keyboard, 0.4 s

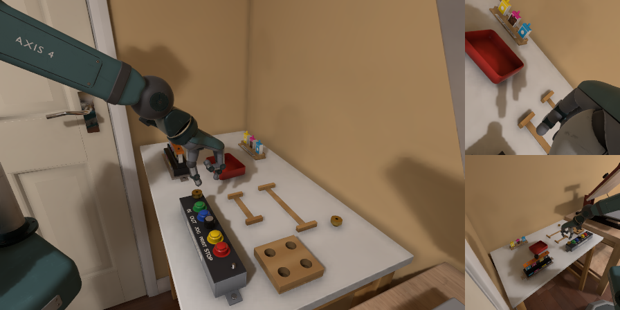R -58 312 530, 0 100 0, 81 0 58, 19, tips 15 23 124, 15 71 126, 7 43 74. Base. Camera 1263, 0 43 90, 100 0 0

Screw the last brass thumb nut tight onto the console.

> d91 s17 e7
